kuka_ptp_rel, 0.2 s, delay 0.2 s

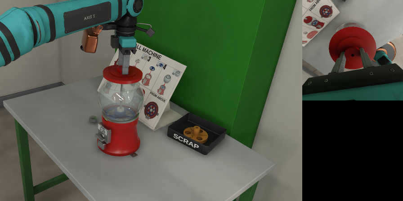R joints -24 -3 90 0 93 -145, 579 226 321, 0 0 -100, -20 -98 0, 40. Camera 101 -700 776, 48 73 -48, 86 -50 9

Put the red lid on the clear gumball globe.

PTP_REL {A1 0.04, A2 -0.07, A3 1.37, A4 0.00, A5 -1.29, A6 -0.04}
GRIP(0.4)
